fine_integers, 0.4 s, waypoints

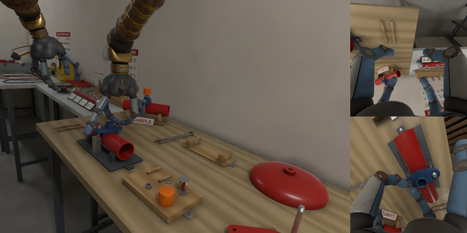R 573 44 980, 0 0 -100, -32 95 0, 13, tips 0 -16 163, 138 0 164, 1 17 162, -140 0 162. L 500 406 1087, 39 15 -91, -70 69 -19, 110, tips 0 65 179, 64 0 179, 0 -65 179, -65 0 178. Base. Camera 199 -593 1238, 69 67 -29, 71 -69 9
57314,4372,97977,-5057,30974,-54,1296,0,-1594,16276,13834,9,16368,78,1662,16232,-14050,-16,16185,49955,40572,108653,-10966,24770,-328,10963,0,6465,17876,6439,23,17855,-3,-6458,17857,-6458,32,17846,0,0,0

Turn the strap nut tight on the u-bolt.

57197,4232,97914,7446,30460,-37,0,0,-981,15870,12697,9,17102,-55,871,15753,-12742,-16,17077,49966,40546,108660,-10962,24767,-314,11017,0,6442,17875,6454,23,17856,-3,-6493,17861,-6494,32,17851,-15,-2,-1
